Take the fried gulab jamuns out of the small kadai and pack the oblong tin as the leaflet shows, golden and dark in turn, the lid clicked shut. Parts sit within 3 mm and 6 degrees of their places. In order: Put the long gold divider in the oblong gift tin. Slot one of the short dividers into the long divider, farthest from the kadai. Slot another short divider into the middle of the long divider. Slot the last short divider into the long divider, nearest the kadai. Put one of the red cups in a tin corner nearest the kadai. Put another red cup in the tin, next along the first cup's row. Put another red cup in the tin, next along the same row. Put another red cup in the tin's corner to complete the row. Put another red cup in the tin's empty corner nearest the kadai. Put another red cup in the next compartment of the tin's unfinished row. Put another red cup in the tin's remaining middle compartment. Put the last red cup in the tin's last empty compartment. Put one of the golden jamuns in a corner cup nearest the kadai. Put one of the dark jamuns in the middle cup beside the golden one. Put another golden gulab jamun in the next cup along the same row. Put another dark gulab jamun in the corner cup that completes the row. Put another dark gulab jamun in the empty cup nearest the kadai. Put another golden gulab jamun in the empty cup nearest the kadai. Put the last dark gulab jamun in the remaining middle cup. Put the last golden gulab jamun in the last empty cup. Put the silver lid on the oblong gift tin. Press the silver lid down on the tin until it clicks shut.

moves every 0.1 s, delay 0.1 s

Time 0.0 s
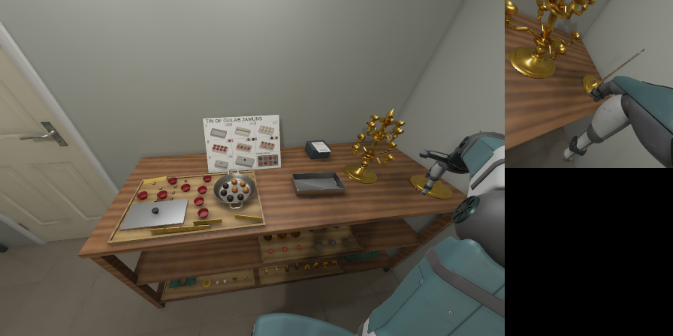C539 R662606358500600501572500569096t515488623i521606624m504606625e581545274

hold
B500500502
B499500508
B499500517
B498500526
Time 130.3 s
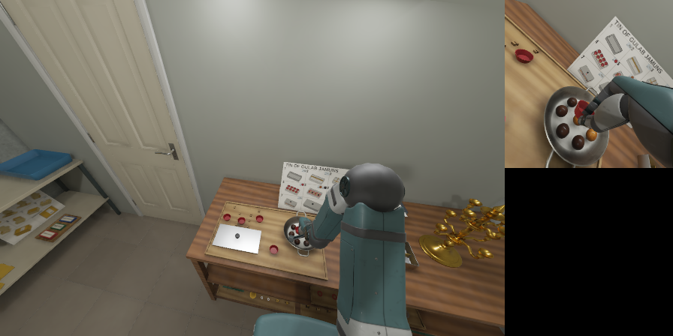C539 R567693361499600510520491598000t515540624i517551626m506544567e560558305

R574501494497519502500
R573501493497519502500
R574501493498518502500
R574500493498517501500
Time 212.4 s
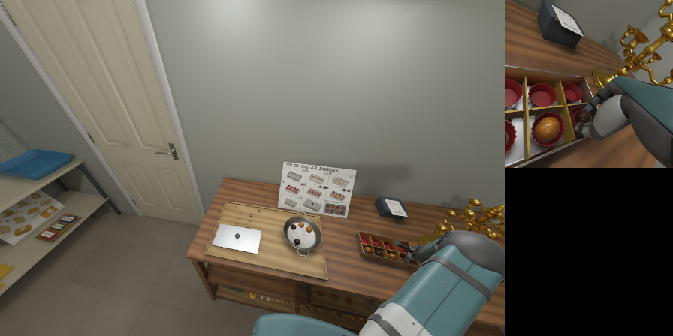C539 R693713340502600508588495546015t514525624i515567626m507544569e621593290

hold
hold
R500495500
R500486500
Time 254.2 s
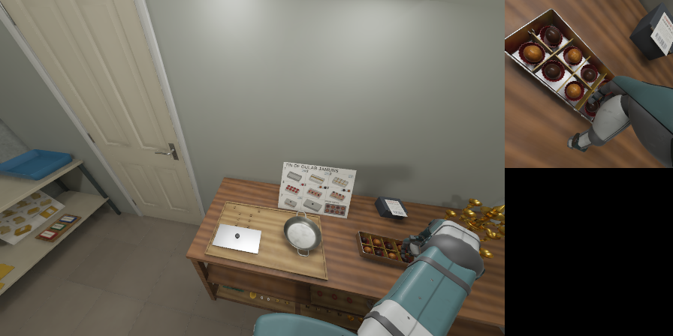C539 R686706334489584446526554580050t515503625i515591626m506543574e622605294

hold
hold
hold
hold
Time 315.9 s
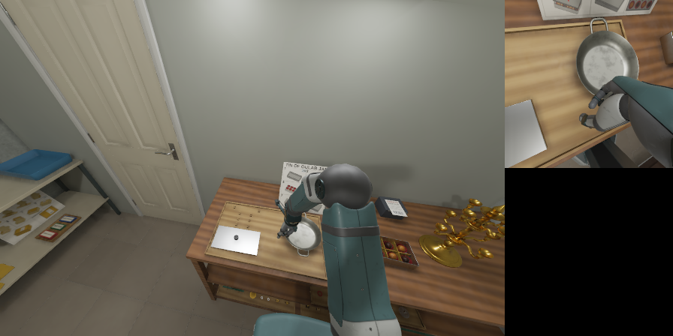C539 R534695358444580479575560528000t516544623i517567607m506540564e549561308

R430500512500497500500
R430500512500498500500
R431502511
R438507510
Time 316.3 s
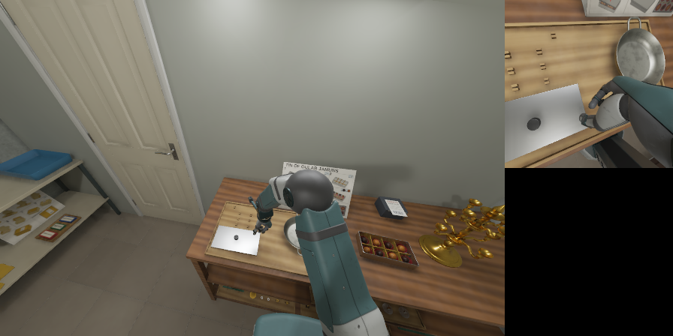C539 R504695362445580476574560531000t516544623i517567607m506540564e533566310

R447512509
R459515507
R470515506
R484510503
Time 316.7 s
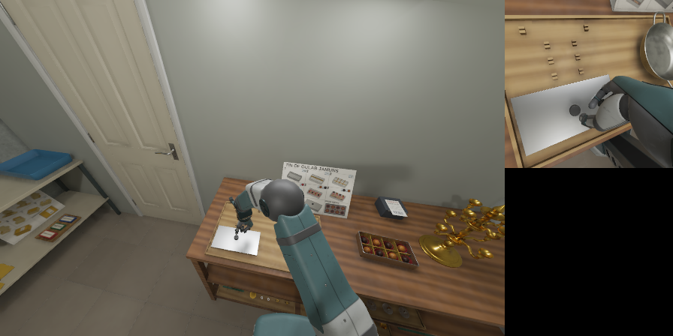C539 R484700365445580476574560531000t516544623i517567607m506540564e521574311

hold
hold
hold
hold
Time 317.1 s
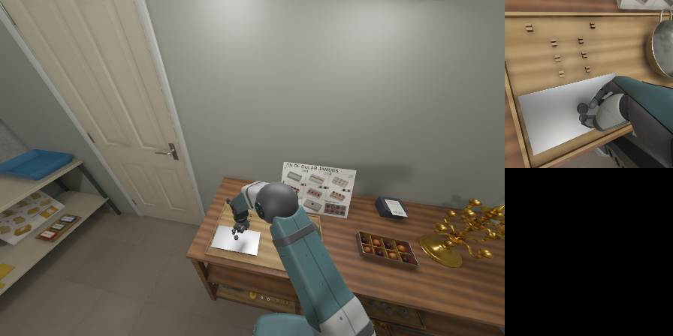C539 R481702365445580476573560531000t516544623i517567607m506540564e518577312

hold
hold
R501500501
hold
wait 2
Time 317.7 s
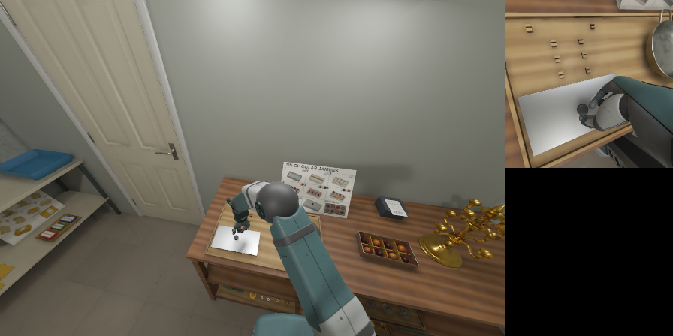C539 R481702366445580477573560531000t516544623i517567607m506540564e518578312

Rt499486502
Rt501486501
Rt501486501
Rt500485500
Rt498487500
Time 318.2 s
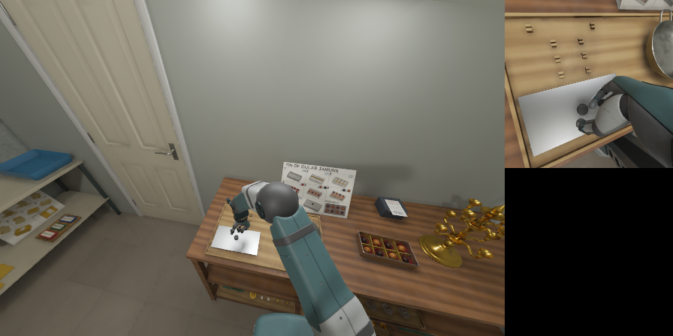C539 R481702366445580477573560531007t517532624i517567607m506540564e518578312

hold
hold
hold
Rt501501500
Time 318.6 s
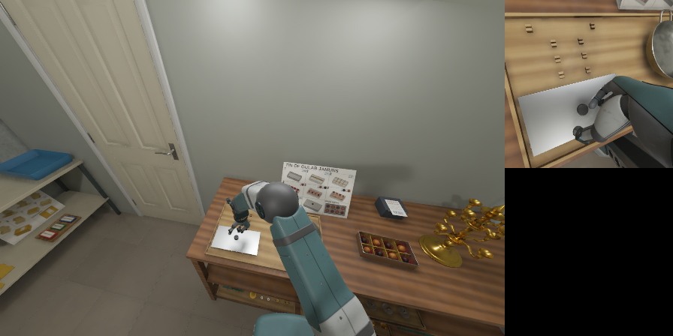C539 R481702366445580477573560531020t515519624i517567607m506540564e518578312

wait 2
R503508500500501500500
R505516501t500499500
R504519501
R501518501
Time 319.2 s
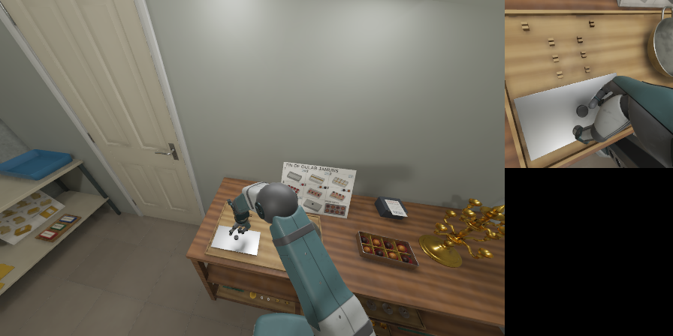C539 R482705366444580477574560531019t516520624i517567607m506540564e518579314

R500515500
R500512500
R498508499t500501500
R496506498
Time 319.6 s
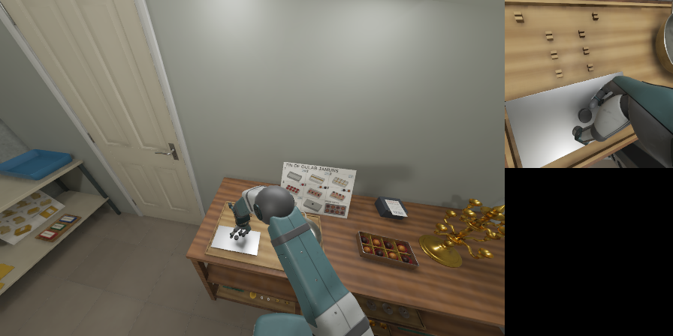C539 R482712366444580477574560531019t516519624i517567607m506540564e517584316

R496505498500499500500
R499504500
R500503500t499499500
hold
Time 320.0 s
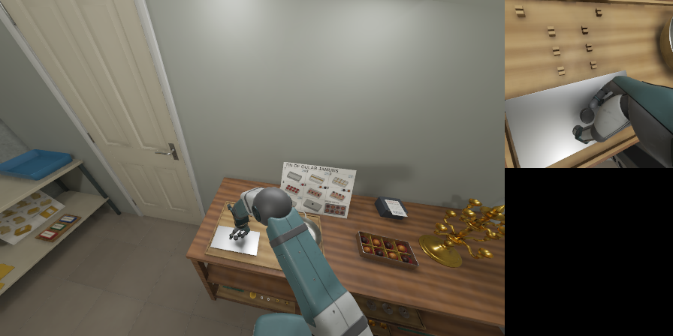C539 R481713366445580476574560531018t516520624i518566607m506540564e516586316

hold
Rt500495500
Rt501511500
Rt502527497
Rt501526497
Rt501517497
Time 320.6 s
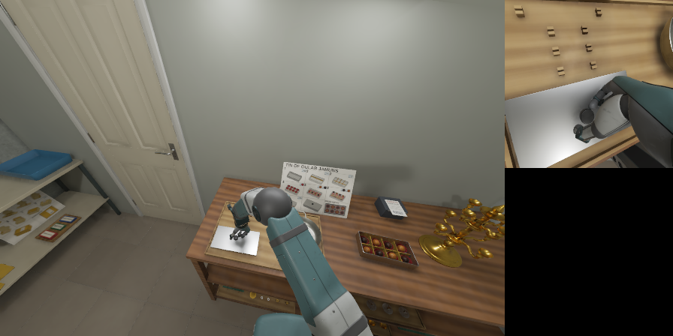C539 R481714366445580477574560531010t515528624i518565607m506540564e516586316

Rt502519496
Rt505522495
R501503500t505526493
Rt505526493
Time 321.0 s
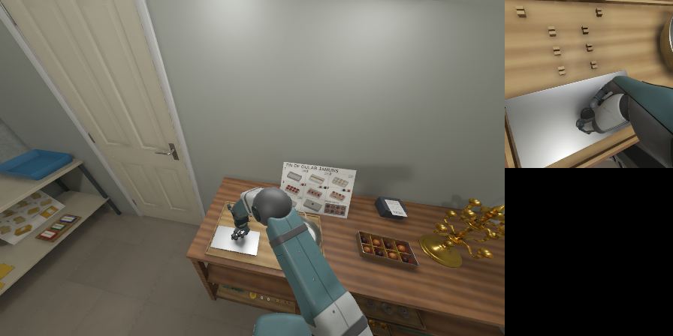C539 R481713366445580477573560531005t516534625i517567607m506540564e516586316

hold
R502504501t504522494
hold
hold
R502502500
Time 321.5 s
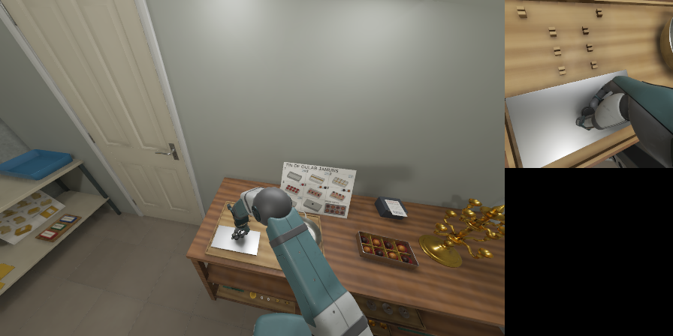C539 R481713366445580477573560532003t517537626i517569607m506540564e516586316

R502500500
R502496500
R501490500
R500484500
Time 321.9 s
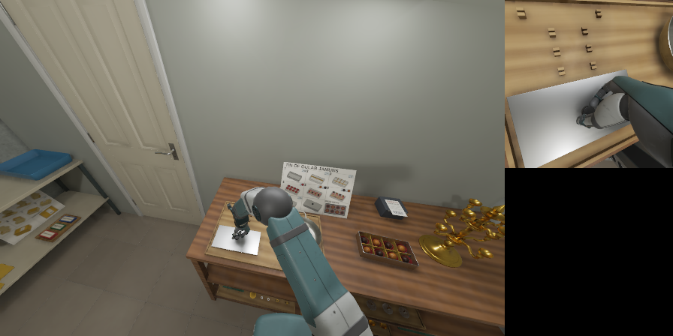C539 R481712365445580476573560531001t518540626i517572608m506540564e517585316

R500479499
R500478500t495498498
R500480500t490491499
R500488500t487491499
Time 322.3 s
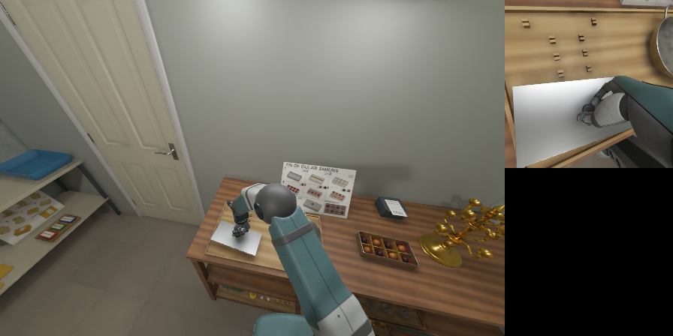C539 R481704365445580477573560531000t519542625i516574609m506540564e518579313

Rt488493498
Rt496503497
Rt504508498
R501498500t507507499
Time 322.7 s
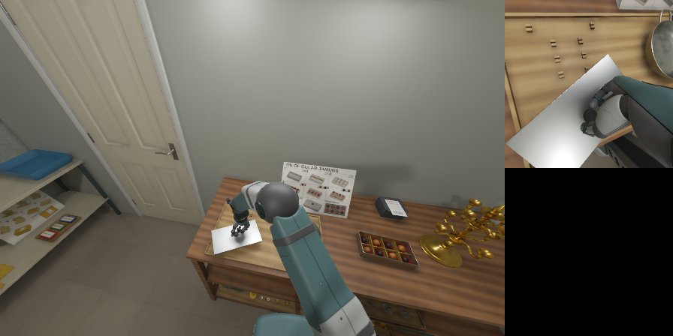C539 R481702365445580476574560531006t505533623i517568608m506540564e518577312

R504488500
R508478499500501500500t504504499
R520475497t501503499
R534479494500502500500
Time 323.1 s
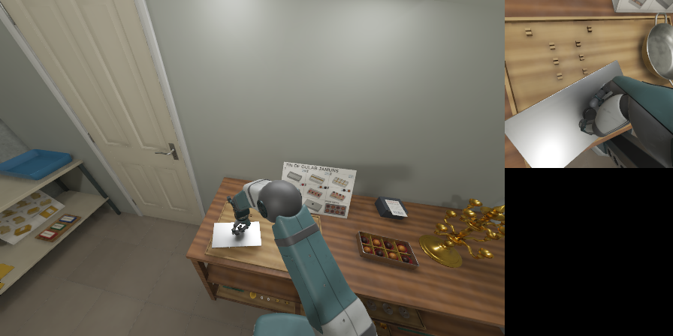C539 R483697365444580477574560531005t512535623i517570608m506540564e520574310

R547486493500503500500t499502499i501496499
R555493491500503500500
R561498490499504500500
R565499489499505500500
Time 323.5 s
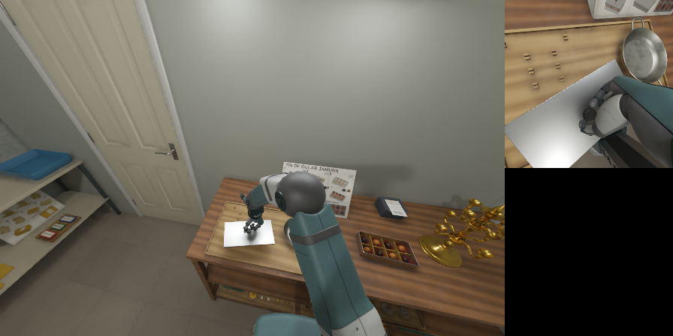C539 R501691363443580479575560528005t511534623i518569608m506540564e530565308

R567500489500506500500
R567500489500507500500
R567500489500508500500
R567500489499509500500
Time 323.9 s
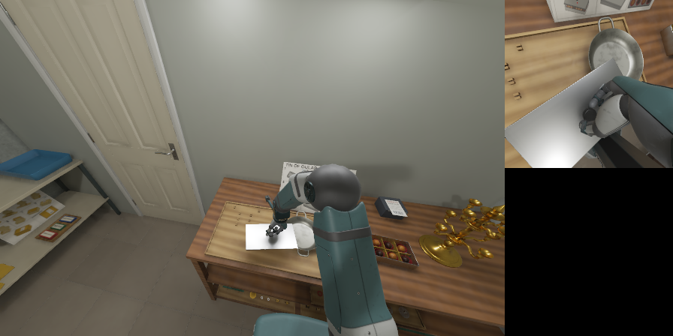C539 R528691358442580484577560522005t510534623i518569608m506540564e545559306

R566500489499509500500
R567500489500509500500
R567500489500509500500
R567500489500510500500
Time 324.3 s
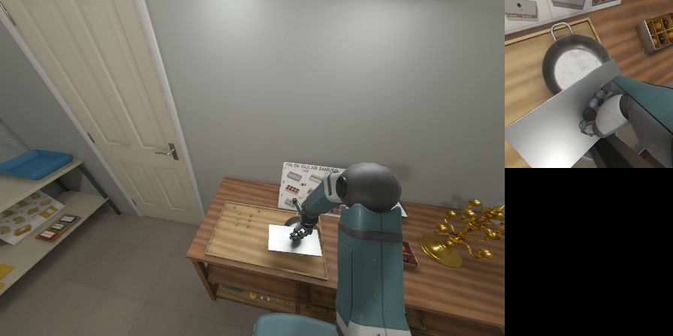C539 R557691354440580492579560511005t511534623i518569608m506540564e560557304

R566500490500510500500
R566500490500509500500
R567500489500508500500
R568500490500508500500
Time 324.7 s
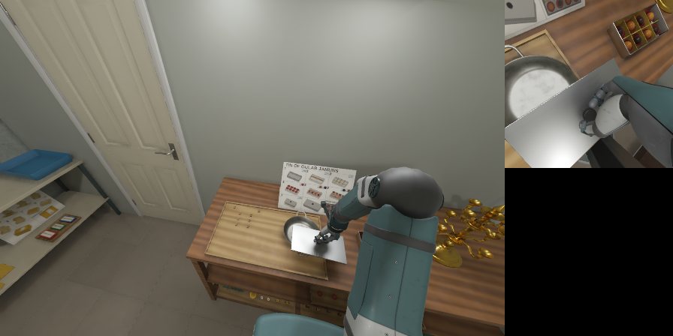C539 R584691350440580500580560500005t510534623i518569608m506540564e575558301

R567500490500508500500
R566500490500507500500
R566500490500506500500
R568500490501505499500
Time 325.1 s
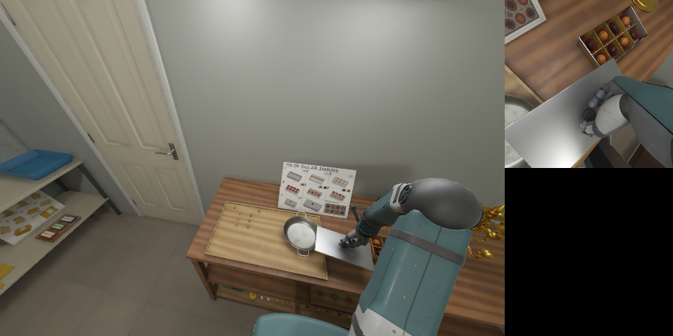C539 R613691345440580506579560491005t510534623i518569608m506540564e589562297

R567500490501504499500
R565500490500503500500
R562502491500503500500
R557504492
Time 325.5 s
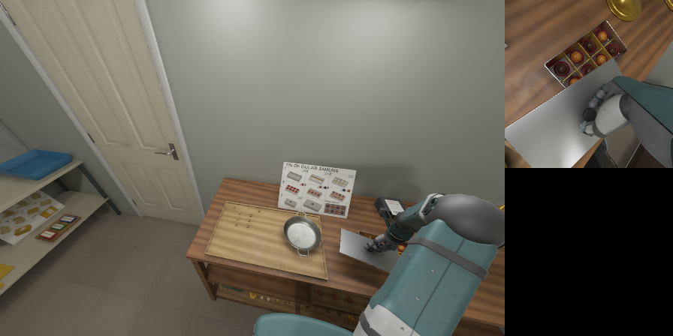C539 R641691341440580510579560486005t510534623i518569608m506540564e603569293

R548507493
R540510495
R531512496500501499500
R524511497
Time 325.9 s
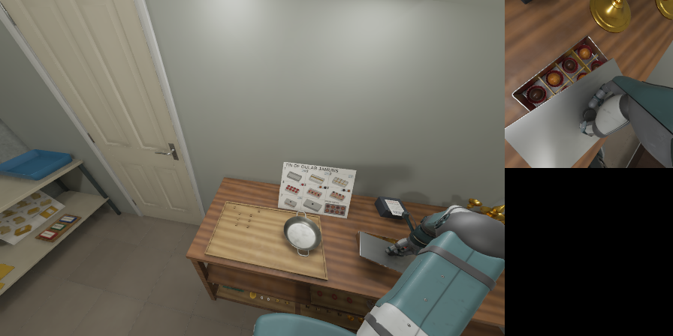C539 R662693338441580511578560485005t510534623i518569608m506540564e613580292

R513507498
hold
hold
hold
